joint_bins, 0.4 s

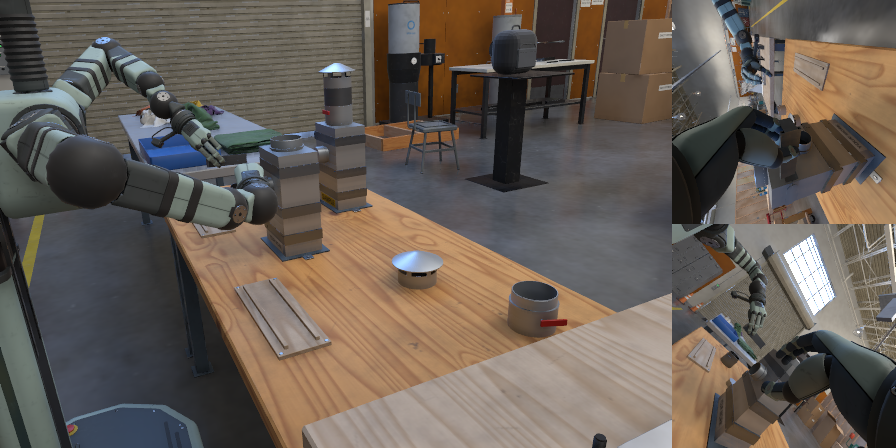R joints 116 81 37 114 -17 -48 -103, 410 -189 225, 17 76 -62, 11 61 78, 36, tips 13 15 104, 20 64 106, 6 64 105, -8 34 55. L joints 138 54 45 142 19 13 -112, 415 86 236, 61 -6 -79, 1 100 -8, 1, tips 13 -32 104, 20 -46 105, 5 -45 105, -9 -36 46. Torso joints 677. Base. Camera 167 -1201 521, 38 86 -34, 91 -42 -4

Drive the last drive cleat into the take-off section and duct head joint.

129 129 128 129 129 128 127 115 128 128 128 128 128 128 128 128 128 128 128 128 119 126 124 121 122 136 116 0 128 129 128 128 127 129 128 128 128 128 128 129 128 128 128 128
